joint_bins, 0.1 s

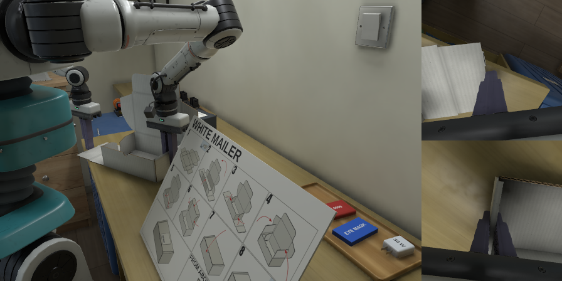R joints 90 23 -123 96 -94 58 -106, 430 -113 31, 0 -1 -100, 0 100 -1, 9. L joints 85 49 -120 100 80 -58 55, 427 272 13, 0 1 -100, 0 100 1, 0. Torso joints 398. Base. Camera -289 -738 494, 77 51 -38, 54 -84 -3

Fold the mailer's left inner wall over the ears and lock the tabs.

128 128 128 128 128 128 128 0 128 129 129 128 130 128 126 1 128 128 128 128
